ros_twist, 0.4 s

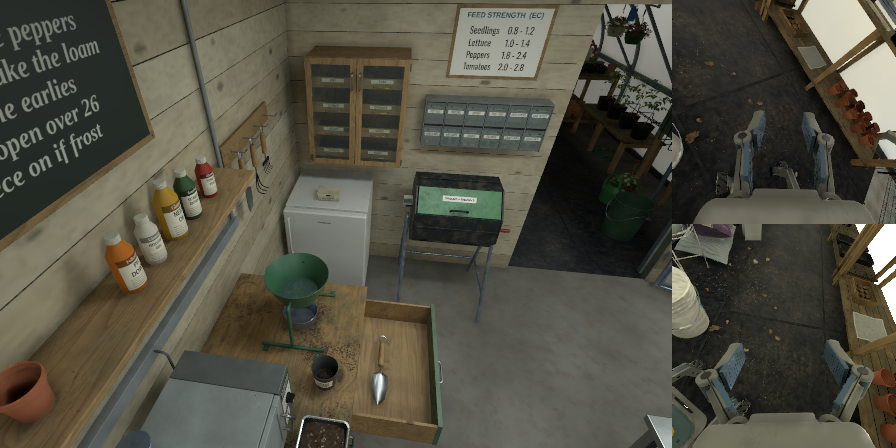R 396 -186 768, 75 37 -55, 58 -77 26, 96. L 382 157 765, 75 -40 -54, -14 -88 45, 48. Base. Camera 10340 3533 2193, -63 -49 -60, -61 79 -1

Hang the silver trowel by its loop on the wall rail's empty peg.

right_twist: {linear: {x: -0.002, y: 0.006, z: 0.002}, angular: {x: -0.01, y: 0.00, z: 0.00}}
right_gripper: {position: 0.096}
left_twist: {linear: {x: -0.002, y: 0.006, z: 0.000}, angular: {x: -0.01, y: 0.00, z: 0.00}}
left_gripper: {position: 0.048}
cmd_vel: {linear: {x: 0.060, y: -0.061}, angular: {z: 0.116}}
